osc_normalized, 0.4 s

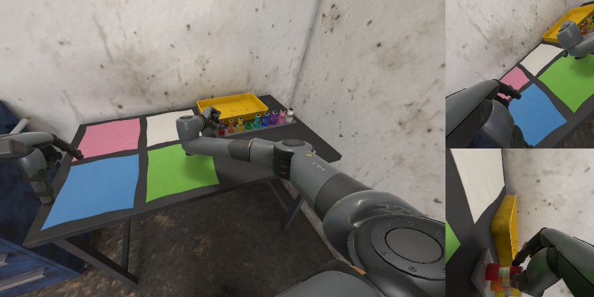R 732 -273 867, 3 -82 -57, 95 -15 26, 4, tips 16 30 124, 24 57 125, 6 45 64, -14 43 56. L 471 192 1023, 0 0 -100, -99 17 0, 71, tips 17 13 122, 29 -105 124, 6 -44 75, -13 -40 67. Base. Camera 127 -32 1311, 68 -28 -68, -38 -92 0

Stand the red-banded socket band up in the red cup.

[0.000, 0.000, 0.000, 0.000, 0.000, 0.000, 0.81, -0.011, -0.055, 0.011, 0.004, 0.058, 0.015, 0.000, 0.000, 0.000, 0.000, 0.000, 0.000, 0.000, 0.000, 0.000, 0.000, 0.000, 0.000, -0.48, 0.000, 0.000, 0.000, 0.000, 0.000, 0.000, 0.000, 0.000, 0.000, 0.000, 0.000, 0.000, 0.000, 0.000, 0.000]
